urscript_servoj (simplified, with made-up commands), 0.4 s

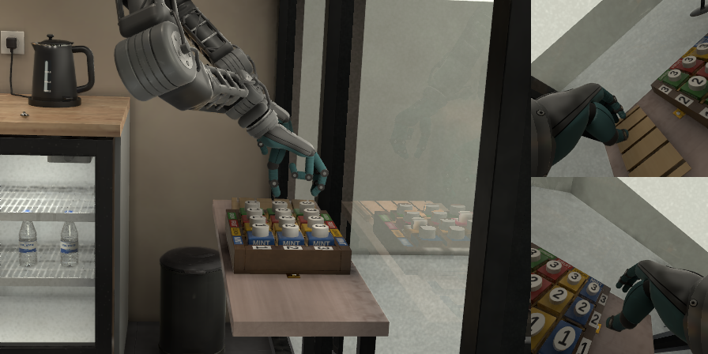R joints 8 48 -65 121 -15 -67 81, 355 -147 173, 8 2 -100, 100 -4 8, 60, tips 15 10 125, 24 84 126, 6 84 125, -10 40 66. L joints 3 71 -55 119 0 -39 70, 355 290 165, 0 0 -100, -98 19 0, 20, tips 15 -29 124, 24 -64 125, 6 -64 125, -10 -40 66. Torso joints 610. Base. Camera 116 -1829 582, 10 97 -22, 99 -10 4
right: servoj([0.1331, 0.8294, -1.1261, 2.1091, -0.2665, -1.1759, 1.4188])
right: rq_move(97)
right: set_thumb([0.015, 0.010, 0.125])
right: set_index([0.024, 0.084, 0.126])
right: set_middle([0.006, 0.084, 0.125])
right: set_ring([-0.010, 0.040, 0.066])
left: servoj([0.0438, 1.2403, -0.9661, 2.0815, 0.0068, -0.6739, 1.2291])
left: rq_move(201)
left: set_thumb([0.015, -0.029, 0.124])
left: set_index([0.024, -0.064, 0.125])
left: set_middle([0.006, -0.064, 0.125])
left: set_ring([-0.010, -0.040, 0.066])
set_torso([0.610])
set_base([0.000, 0.000, 0.0000])

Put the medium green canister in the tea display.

right: servoj([0.0944, 1.0417, -1.0712, 2.1566, -0.2175, -1.0352, 1.4814])
right: set_thumb([0.015, 0.009, 0.125])
right: set_index([0.024, 0.085, 0.126])
left: servoj([0.0437, 1.2400, -0.9662, 2.0810, 0.0061, -0.6749, 1.2289])
left: set_middle([0.005, -0.065, 0.125])
